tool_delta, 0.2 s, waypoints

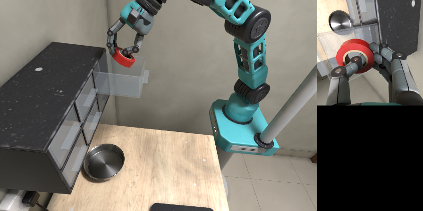R -87 228 448, -54 83 -16, -84 -52 16, 9, tips 0 -12 121, 19 6 123, 0 11 123, -19 6 123. Camera 679, 7 68 73, 100 -10 0

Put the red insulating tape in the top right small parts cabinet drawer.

R500499504500500500491t500509496i500497499m500493498r500496498
